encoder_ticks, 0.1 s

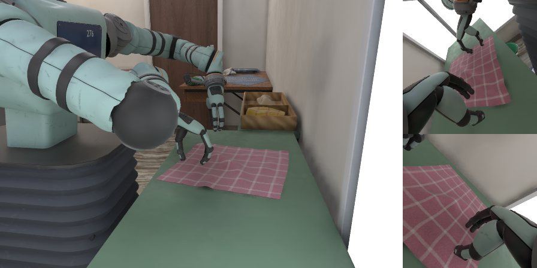R joints 71 26 -79 126 90 -147 173, 365 -9 36, 1 0 -100, 99 -16 1, 39, tips 13 14 104, 18 65 105, 3 65 105. L joints 46 78 -48 127 100 -57 1, 392 194 61, -1 2 -100, -35 93 2, 35, tips 12 -16 104, 18 -63 105, 4 -63 105. Torso joints 223. Base. Camera 489 -668 297, -15 95 -29, 99 15 -1
2861,2347,1149,3487,3068,375,4012,39,13,14,104,18,65,105,3,65,105,2567,2940,1501,3498,3189,1399,2057,35,12,-16,104,18,-63,105,4,-63,105,223,0,0,2048

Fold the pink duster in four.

2935,2371,1112,3498,3076,449,4011,39,13,13,104,18,64,105,3,66,105,2576,2936,1498,3513,3100,1414,2206,39,12,-13,104,18,-65,105,4,-65,105,222,0,0,2048
